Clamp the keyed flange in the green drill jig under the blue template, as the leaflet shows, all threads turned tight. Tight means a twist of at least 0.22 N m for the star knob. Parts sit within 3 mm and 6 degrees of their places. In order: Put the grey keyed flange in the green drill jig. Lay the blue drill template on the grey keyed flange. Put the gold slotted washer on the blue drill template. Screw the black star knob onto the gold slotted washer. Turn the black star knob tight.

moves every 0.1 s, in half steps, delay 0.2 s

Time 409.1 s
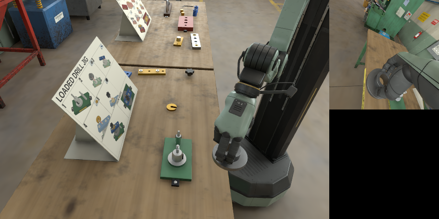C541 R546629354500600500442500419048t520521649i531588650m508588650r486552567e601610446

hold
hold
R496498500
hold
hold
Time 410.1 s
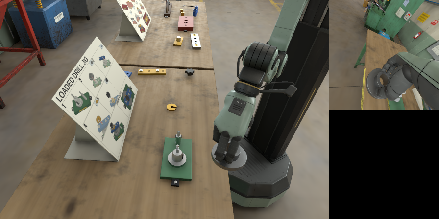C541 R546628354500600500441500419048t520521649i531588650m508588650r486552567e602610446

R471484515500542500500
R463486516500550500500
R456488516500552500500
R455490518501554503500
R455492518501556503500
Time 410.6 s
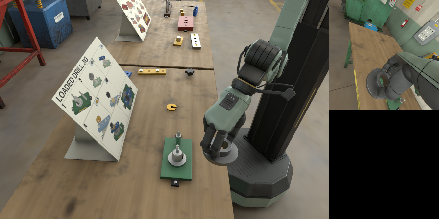C541 R538626358501600500416501445048t520521649i531588650m508588650r486552567e601608443

R458494517502556501500
R458496517502556501500
R457498519501556503500
R455498518499556502500
R455500518500556500500
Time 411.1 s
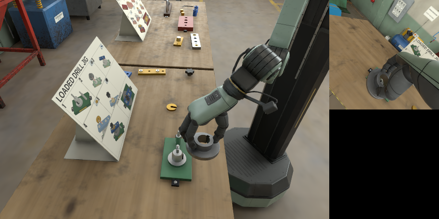C541 R526626362500600500400500495048t520521649i531588650m508588650r486552567e597601435

R457504519502554501500
R461506517502550501500
R466506515500546500500
R472504512500536500500
R481502510502524501500
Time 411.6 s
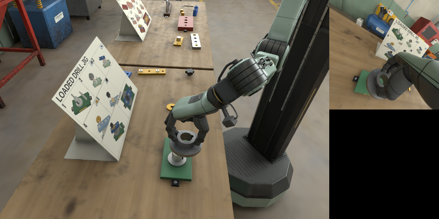C541 R514629367500600500411500545048t520521649i531588650m508588650r486552567e588590427

R492496507501512503500
R498494503499504502500
hold
hold
R502506501
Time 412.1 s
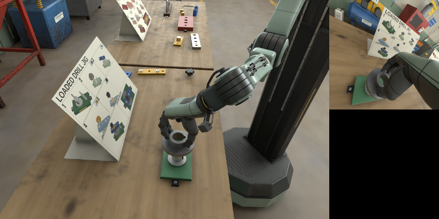C541 R510631368500600500419500559048t520521649i531588650m508588650r486552567e586586425

R502520501501498498500
R501528503
R499530502
R502532501
R502532501
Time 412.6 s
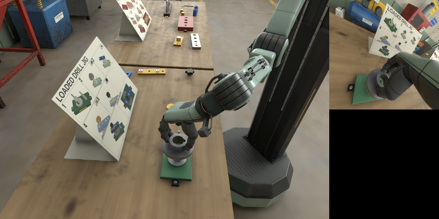C541 R510637368500600500418500558048t520521649i531588650m508588650r486552567e586586425

R502528501
R499524502
R501518503
R502514501
R502508501
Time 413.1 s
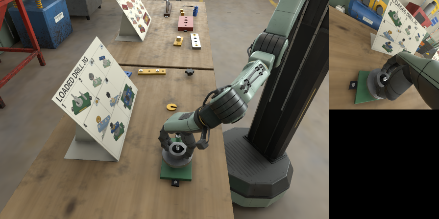C541 R510646369501600501418500558048t520521649i531588650m508588650r486552567e586587426

R500504500
hold
hold
R502506501t502525495i499488498m500488497
R502508501t501509499i500496499m500496499
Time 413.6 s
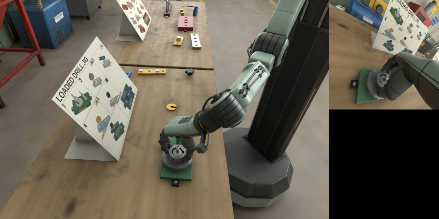C541 R510649369500600500418500558048t519521649i530588650m508588650r486552567e586586425

R502506501t500499500i500501500m500501500
R500504500
Rt500499500i500501500
R502500501i500501500m500501500
R502488501t500498500i500503500m500503500
R502472501t500495500i500507500m500507500r500498503
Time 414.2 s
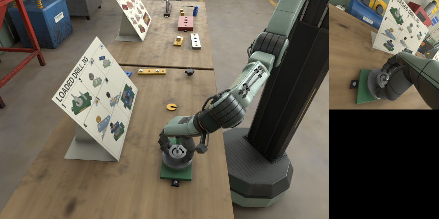C541 R510649368500600500418500558052t519519649i531590650m508590650r486552567e586586425

R500450500t500493500i500510500m500509500r500497507
R499440502t500491500i500511500m500510500r500497508
R500444500t500494500i500506500r500498507
R500458500t500497500r500500505
R500478500m501501500r500500504
